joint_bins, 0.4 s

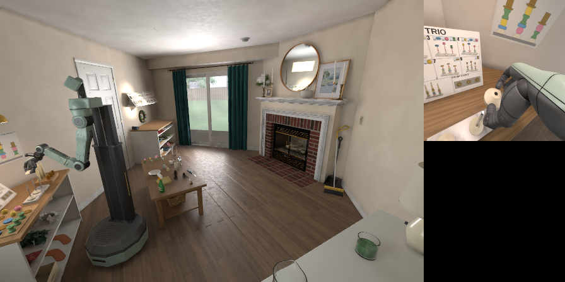R joints 80 11 115 0 -86 29, 212 -544 204, 31 -7 -95, -22 -97 -1, 28, tips 22 24 130, 22 88 131, 8 54 77, -13 52 68. Torso joints 685. Base. Camera 1353 1292 853, -94 -16 -29, -15 99 -4

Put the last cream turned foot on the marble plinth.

151 128 107 139 149 112 30 128 128 128 128 128 128 128 128 128 128 128 128 128 128 128 128
